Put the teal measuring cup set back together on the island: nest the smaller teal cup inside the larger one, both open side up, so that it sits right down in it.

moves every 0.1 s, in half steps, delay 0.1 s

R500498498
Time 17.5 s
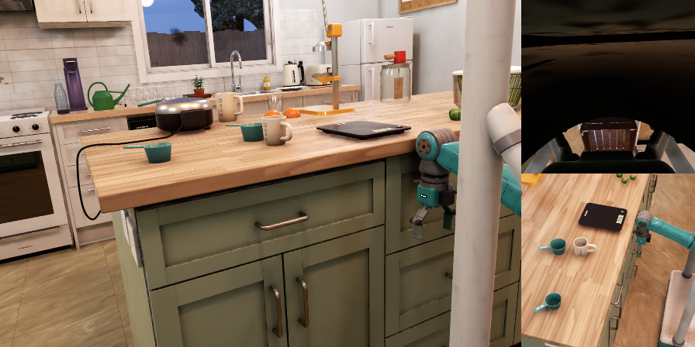C515 R602606489500600500590500543096

R496496491
R491490479502498501500
R477482462507498504500
R461474446510496508500
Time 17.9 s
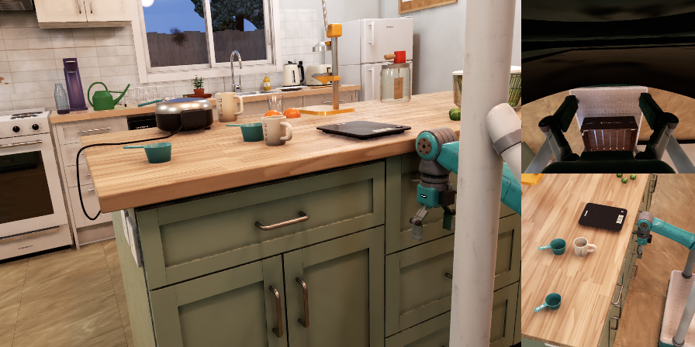C515 R600605486499600502590500544096

R446466435512494509500
R433460432513494511500
R423458434511492514500
R419456437509492514500
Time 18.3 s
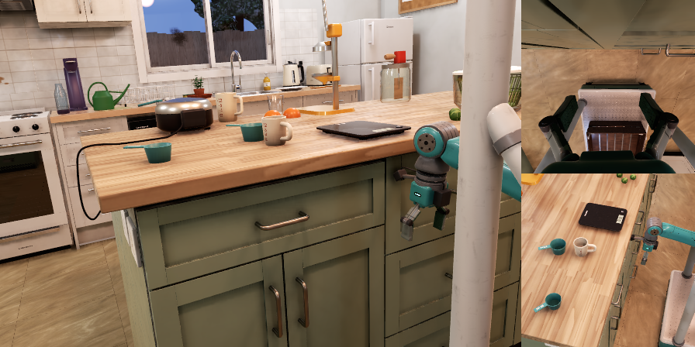C515 R588598472493599511588501547096

R418452441510492516500
R417448443508490517500
R417446445508490517500
R416444448508490517500
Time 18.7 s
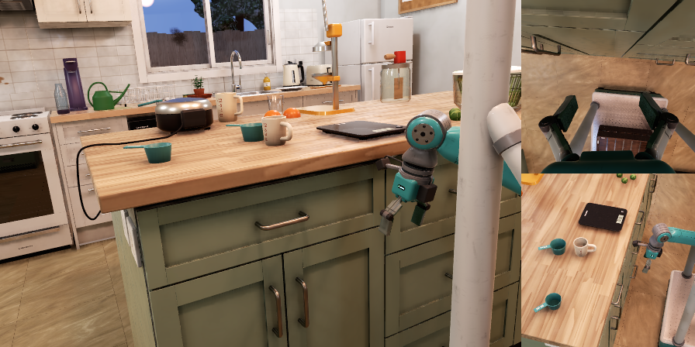C515 R570588459482597518584506553096

R416440450508488517500
R417438452506488515500
R418436456506488515500
R420432457508488515500
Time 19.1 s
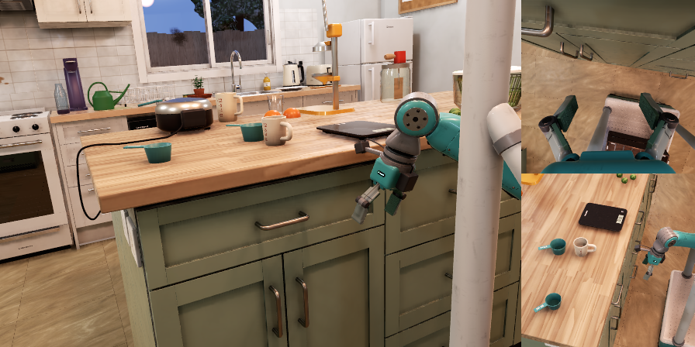C515 R552575449470593521579512560096

R421430459508488515500
R421428461508488515500
R422426465508486515500
R425424468508486515500
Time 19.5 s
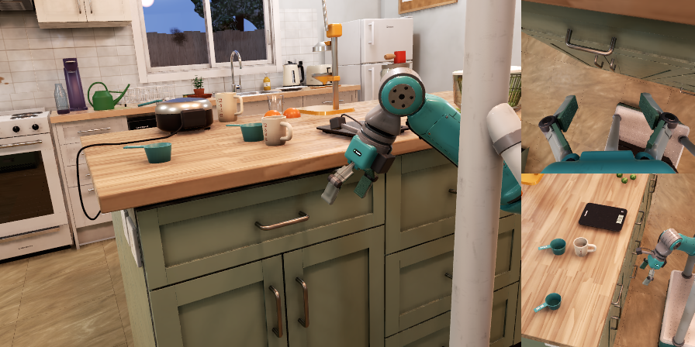C515 R534560440459588524572515568096

R424422473507486513500
R423422479507486511500
R421424486507486511500
R418426492506484509500
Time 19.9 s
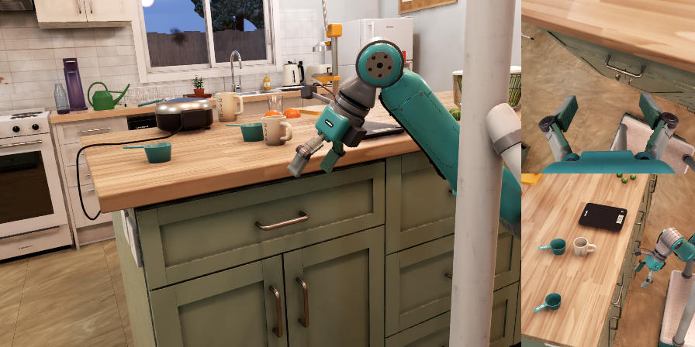C515 R517544435449582524563517576096

R416428501508484506500
R414432512508484506500
R413440522507484504500
R411446533509484502500
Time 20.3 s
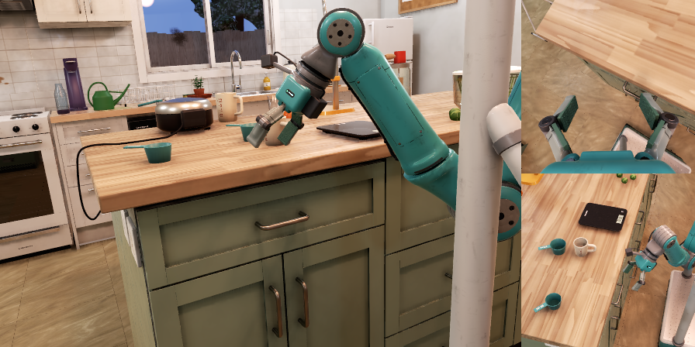C515 R498529437442579522552515584096

R411454539508486498500
R412464545505486497460
R411472552505486497460
R413478557505486495460
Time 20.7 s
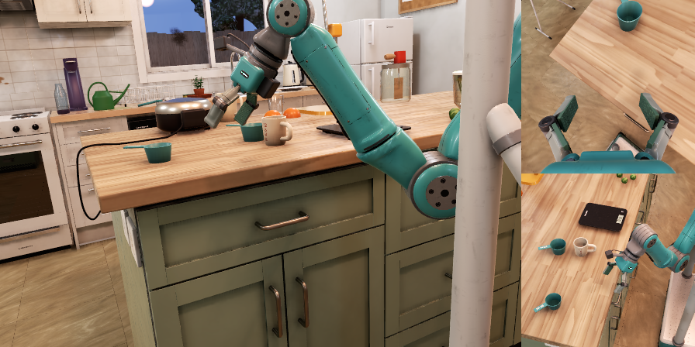C515 R478520446442579519543510590096

R413484559506488492500
R414490563506488492500
R414496563504488491500
R417500565504490489500
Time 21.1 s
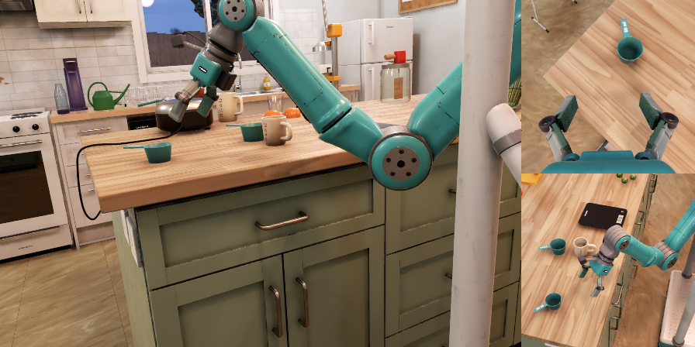C515 R459518460446582517534503594096

R417504565503490487460
R417508565503488487462
R422510561503490487500
R428510554503492485500
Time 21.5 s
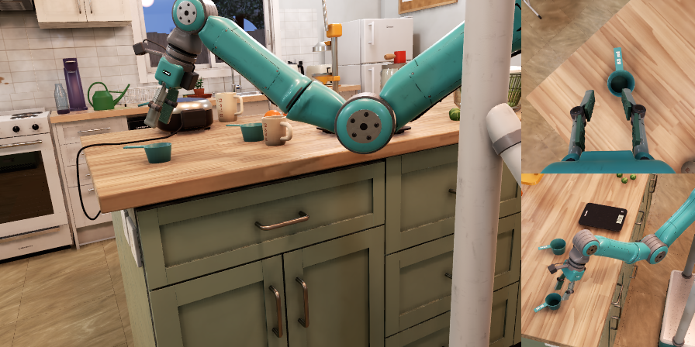C515 R440519474454588514526498596045

R444508542503492487500
R464506529502494491500
R481504515
hold
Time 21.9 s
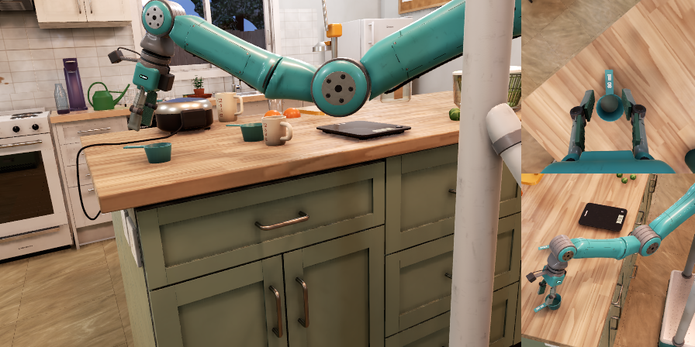C515 R428521482461591513521495598045

R502500500
hold
hold
hold
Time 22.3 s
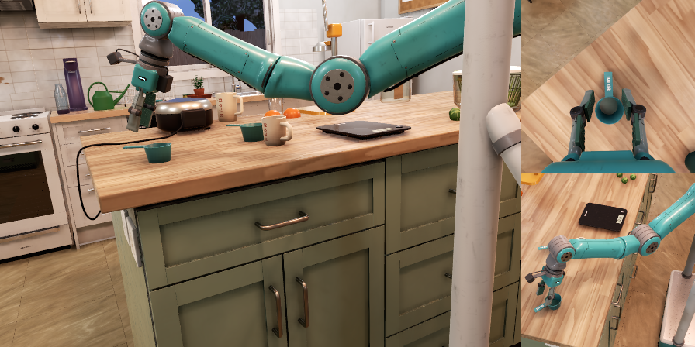C515 R428522482461591513521495598045

hold
R504494499
R504492499
hold
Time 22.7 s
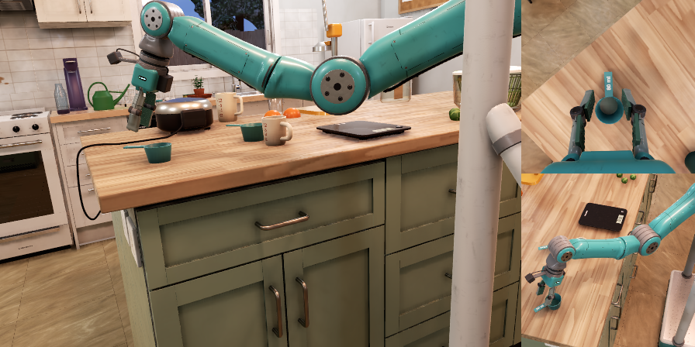C515 R428521482461591513521495598045

hold
R501498498
R500506500
R497516503
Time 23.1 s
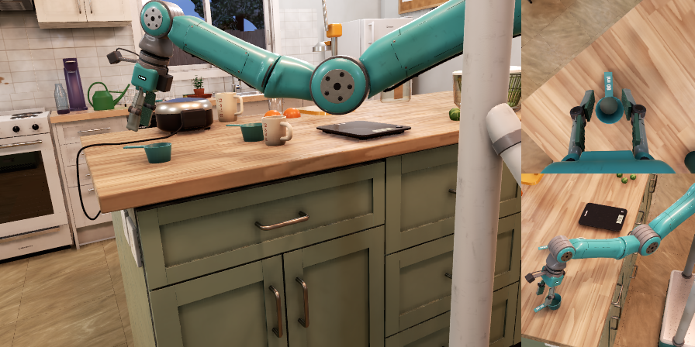C515 R428521482461591513521495598045

R489530507
R485540506
R487538505
R489530505
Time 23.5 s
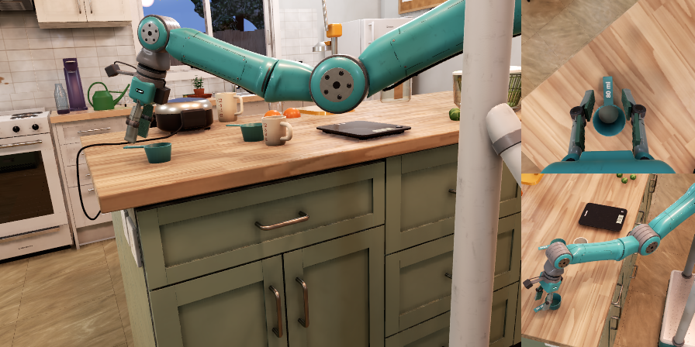C515 R425529484461591513521495598045

R491522504
R495518503
R498508500
hold
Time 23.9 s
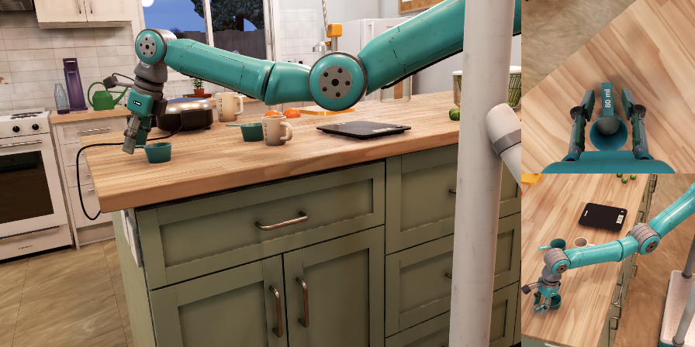C515 R423535485461591513521495598045

hold
hold
R504498499500500500468
hold
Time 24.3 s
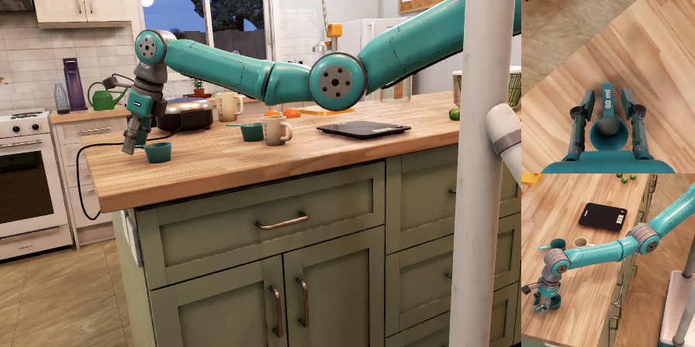C515 R422535485461591513521495598045

hold
hold
hold
hold
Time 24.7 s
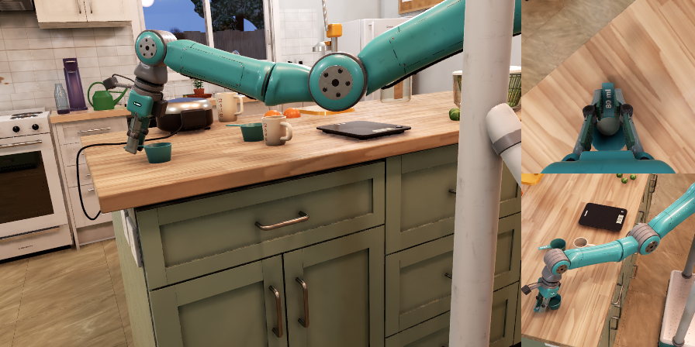C515 R423535485461591513521495598017

R502494500
R507482503
R514468509
R531460526500506500500
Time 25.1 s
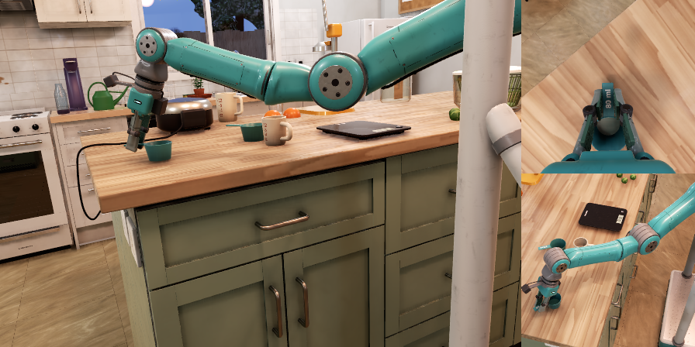C515 R423533485461591513521495598017

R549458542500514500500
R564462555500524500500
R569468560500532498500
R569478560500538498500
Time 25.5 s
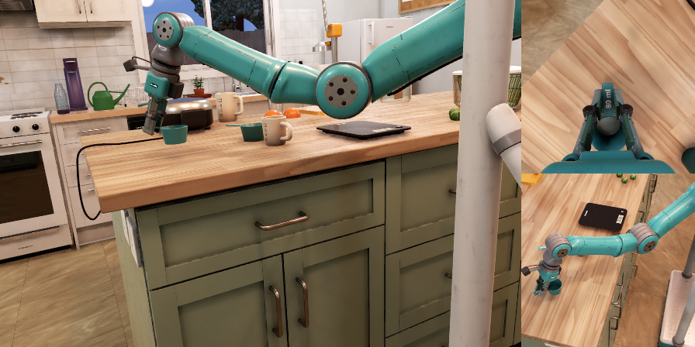C515 R434525495463591518534495594017

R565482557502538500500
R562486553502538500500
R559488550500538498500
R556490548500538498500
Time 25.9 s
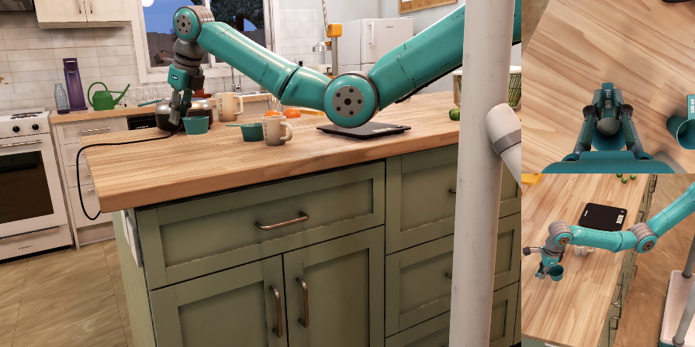C515 R447522507469591528559495581017

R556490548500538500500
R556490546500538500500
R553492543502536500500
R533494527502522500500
